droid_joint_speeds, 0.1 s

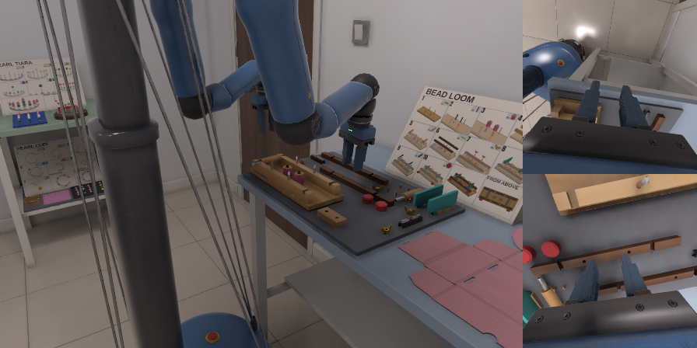R joints -22 14 86 5 -99 22, 494 -31 88, 0 10 -100, 0 100 10, 37. L joints 18 2 108 0 -110 -109, 421 327 119, 0 0 -100, 100 -1 0, 32. Torso joints 747. Base. Camera -270 -829 515, 46 80 -39, 86 -51 -2

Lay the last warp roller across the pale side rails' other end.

[0.46, 0.20, -0.40, -0.08, 0.11, -0.49, 0.61, 0.00, 0.00, 0.00, 0.00, 0.00, 0.00, 0.66, 0.000, 0.000, 0.000, 0.00]
